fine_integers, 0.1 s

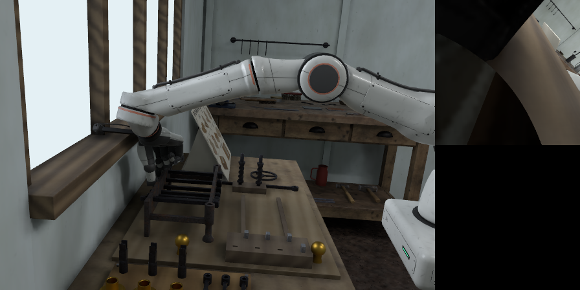R 800 -128 88, -8 -16 -98, 3 -99 16, 9, tips 24 45 155, 25 88 157, 9 61 105, -14 57 94, -30 56 84. Base. Camera 476 891 481, 15 -96 -26, -98 -16 5
79951,-12783,8765,29776,356,-1192,880,2415,4473,15469,2497,8844,15658,915,6124,10516,-1375,5711,9392,-3008,5558,8437,0,0,0

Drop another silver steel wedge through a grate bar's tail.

79975,-12761,9277,29779,356,-1191,901,2429,4449,15384,2463,8792,15649,906,6165,10489,-1383,5714,9413,-2974,5561,8439,-5,0,0
